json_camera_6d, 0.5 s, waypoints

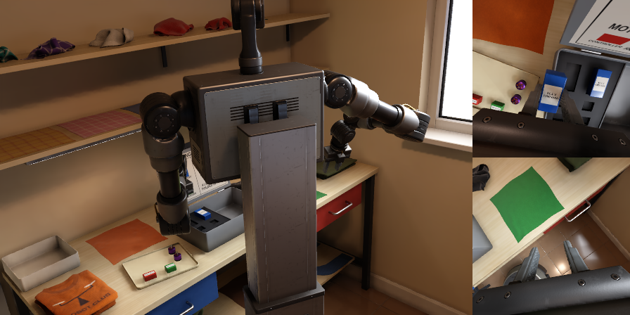R 400 47 1898, -7 70 71, 95 -17 27, 46. L -223 213 1782, 1 90 43, 76 -28 58, 34. Base. Camera 1746, -7 -93 -36
{"right": {"position": [0.400, 0.047, 1.898], "rotation": [-0.314, -0.691, 0.651, 0.947, -0.174, 0.271], "gripper": 0.046}, "left": {"position": [-0.223, 0.213, 1.782], "rotation": [-0.648, -0.318, 0.692, 0.762, -0.284, 0.583], "gripper": 0.034}, "base": [0.000, 0.000, 0.000]}

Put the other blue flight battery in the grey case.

{"right": {"position": [0.400, 0.047, 1.898], "rotation": [-0.314, -0.691, 0.651, 0.947, -0.174, 0.272], "gripper": 0.046}, "left": {"position": [-0.196, 0.237, 1.840], "rotation": [-0.683, -0.223, 0.695, 0.727, -0.294, 0.621], "gripper": 0.027}, "base": [0.000, 0.000, 0.000]}
